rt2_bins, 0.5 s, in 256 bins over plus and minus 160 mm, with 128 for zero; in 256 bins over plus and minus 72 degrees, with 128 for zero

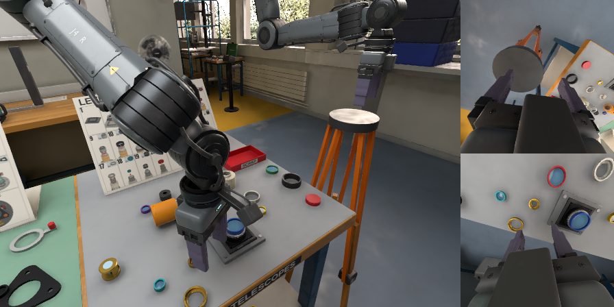R 420 -385 916, 0 0 -100, -27 96 0, 57. L 488 184 1078, 0 0 -100, 0 -100 0, 94. Base. Camera 653 -563 1272, -61 63 -48, 74 68 -4

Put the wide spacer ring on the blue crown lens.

0 139 87 104 128 128 139 100 128 128 128 128 128 128 0 128 128 128
